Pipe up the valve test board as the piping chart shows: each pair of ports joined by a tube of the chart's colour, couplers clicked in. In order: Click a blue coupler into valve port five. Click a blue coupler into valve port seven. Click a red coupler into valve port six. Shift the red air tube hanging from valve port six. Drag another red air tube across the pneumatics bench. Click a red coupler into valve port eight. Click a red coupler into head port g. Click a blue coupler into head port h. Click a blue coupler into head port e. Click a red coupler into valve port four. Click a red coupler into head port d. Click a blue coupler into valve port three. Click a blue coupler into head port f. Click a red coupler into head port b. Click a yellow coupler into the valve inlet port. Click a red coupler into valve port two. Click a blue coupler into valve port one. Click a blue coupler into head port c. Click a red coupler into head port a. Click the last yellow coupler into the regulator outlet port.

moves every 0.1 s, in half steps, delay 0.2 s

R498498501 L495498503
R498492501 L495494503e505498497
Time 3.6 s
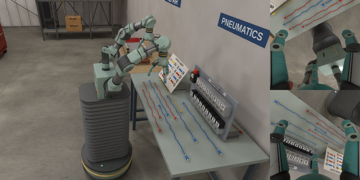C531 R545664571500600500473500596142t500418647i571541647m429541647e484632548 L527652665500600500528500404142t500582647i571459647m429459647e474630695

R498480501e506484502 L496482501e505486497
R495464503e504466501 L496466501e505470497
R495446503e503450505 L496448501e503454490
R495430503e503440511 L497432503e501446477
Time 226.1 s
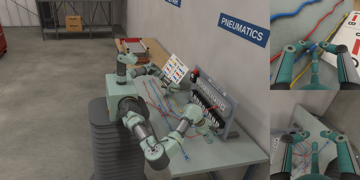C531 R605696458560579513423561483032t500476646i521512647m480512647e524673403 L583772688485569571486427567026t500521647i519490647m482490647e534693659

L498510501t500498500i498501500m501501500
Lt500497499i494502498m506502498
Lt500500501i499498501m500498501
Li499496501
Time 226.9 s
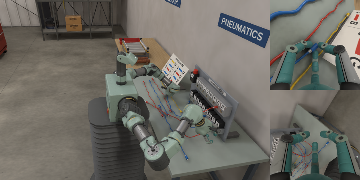C531 R605696458560579514423561483032t500476646i521512647m480512647e524673403 L583773687485569571486428567016t500515647i516494647m485493646e534694659

L497504503i497498499
Lt500494497i490503496m508503497
Lt500488494i483507491m515507493
Lt500484491i478510487m520510489
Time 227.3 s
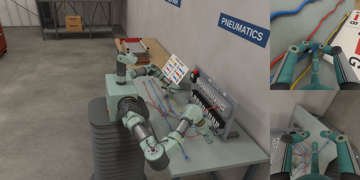C531 R605696458560579514423561483032t500476646i521512647m480512647e524673403 L583773687485569571486427567013t500512647i514495647m485493646e534694659

L497502503
L498494501t500486492
L496484501
L496470501i482504490
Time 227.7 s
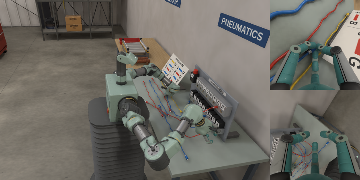C531 R605696458560579513423561483032t500476646i521512647m480512647e524673403 L583773688485569571486427567007t500509645i510501645m487494646e534694659

L496458501
L496450501t500495498i487501494m511504494
L498448501
L496462501
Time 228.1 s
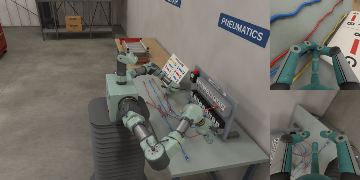C531 R605696458560579513423561483032t500476646i521512647m480512647e524673403 L583767688486569571486427567003t500505644i511500645m488495645e533690660

Lt500495497
hold
hold
hold
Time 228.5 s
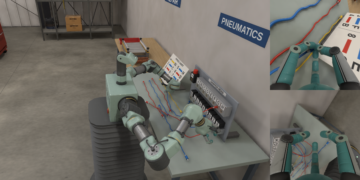C531 R605696458560579513423561483032t500476646i521512647m480512647e524673403 L583764688485569571486427567003t500505644i511500645m488495645e533687661

hold
L508498488500506500500
L521500473502512501500
L534504456504518501500
L545506449504522499500
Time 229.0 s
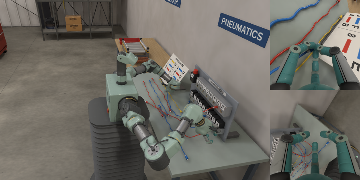C531 R605696458560579513423561483032t500476646i521512647m480512647e524673403 L585764686488568572489427567003t500505644i511500645m488495645e533687661

L552506451504526499500
L560506460504530499500
L564508475506532500500
L569510487506532500500
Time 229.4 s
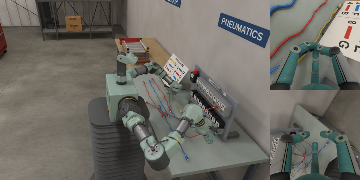C531 R605696458560579513423561483032t500476646i521512647m480512647e524673403 L593765679496567574497426567003t500505644i511500645m488495645e538688656

L567516499506532500500
L562520502504528499500
L543528504504520499500
L524532503502512499500i487504493m512505493
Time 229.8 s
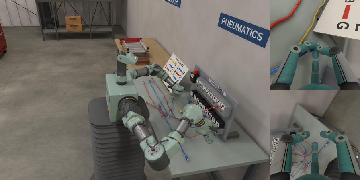C531 R605696458560579513423561483032t500476646i521512647m480512647e524673403 L604768678509564576508423564003t500505644i511500645m488495645e541692651

L508524502t500500499i492501496m507503496
Lt500511501i503495499m498498499
Lt500515502i511490502m488493503
Lt500515502i511490502m488492503
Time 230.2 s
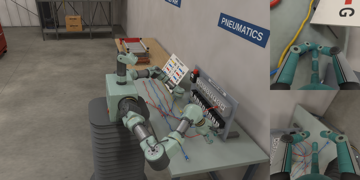C531 R605696458560579513423561483032t500476646i521512647m480512647e524673403 L607772678513563576511423562003t500508644i510500644m491496643e542696649

Li509490502
Li503496501
hold
hold
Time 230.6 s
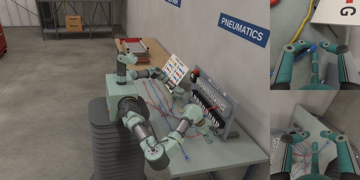C531 R605696458560579513423561483032t500476646i521512647m480512647e524673403 L607772678513563576511423562031t500523646i521488646m479488646e542696649

hold
L498496501
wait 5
L498500501
L498502501
L498504501
L496506501
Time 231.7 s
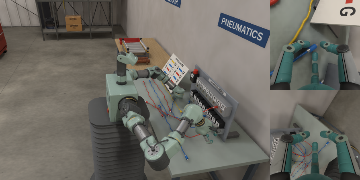C531 R605696458560579513423561483032t500476646i521512647m480512647e524673403 L607772678513563576511423562031t500523646i521488647m479488646e542696649

hold
L496506501
L498506501
L498498501
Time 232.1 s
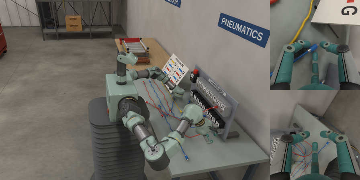C531 R605696458560579513423561483032t500476646i521512647m480512647e524673403 L607773678513563576511423562031t500523646i520489646m479489646e542697649

Lm501498501
Li500497500m501497501
hold
Li500497501m500497501
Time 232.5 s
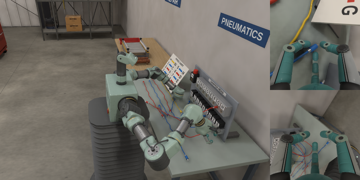C531 R605696458560579513423561483032t500476646i521512647m480512647e524673403 L607773678513563576511423562030t500523646i520489646m480489646e542697649

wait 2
L495496503500510500500
L493490502500522500500m500497500
L493490502500532500500
L491494502498534499500t500498500i499500500m502500500
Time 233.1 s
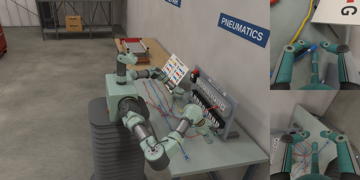C531 R605696458560579513423561483032t500476646i521512647m480512647e524673403 L607772678515563576512423562031t500523646i520488647m480488647e541696651

L493500502498528499500t500498499i496504498m505504498
L495506503t500499501i498503500m501503500
L498510501t500499500i498503499m502503499
L498512499t500494498i492505497m507505497
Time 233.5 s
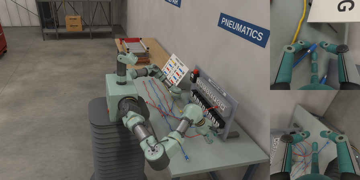C531 R605696458560579513423561483032t500476646i521512647m480512647e524673403 L607772678527564572522423560027t500522646i518489646m482489646e536694657

Lt500499500i499500500m500501500
L498504501t500495499i494503498m505503498
Lt500492496i489505494m511505494
Lt500492496i490504495m510504495
